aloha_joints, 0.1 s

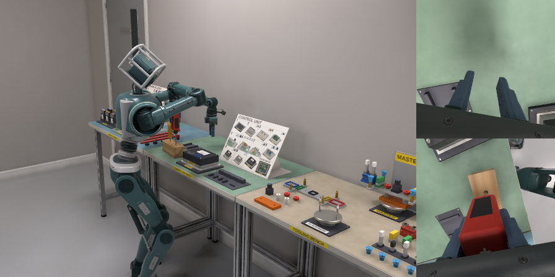R joints 107 -11 -83 98 -74 91 5, 251 140 225, 1 0 -100, -96 -27 -1, 42. L joints 93 44 -97 93 -88 84 -132, 502 216 104, 1 -1 -100, -1 -100 1, 35. Torso joints 406. Base. Camera -132 -2459 880, 21 94 -28, 98 -22 0
[1.620, 0.763, -1.699, 1.615, -1.538, 1.463, -2.299, 0.32, 1.867, -0.201, -1.448, 1.706, -1.284, 1.595, 0.080, 0.38, 0.406, 0.000, 0.000, 0.000]

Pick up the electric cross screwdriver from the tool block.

[1.620, 0.762, -1.700, 1.614, -1.538, 1.463, -2.299, 0.32, 1.917, -0.180, -1.385, 1.667, -1.227, 1.655, 0.076, 0.29, 0.406, 0.000, 0.000, 0.000]
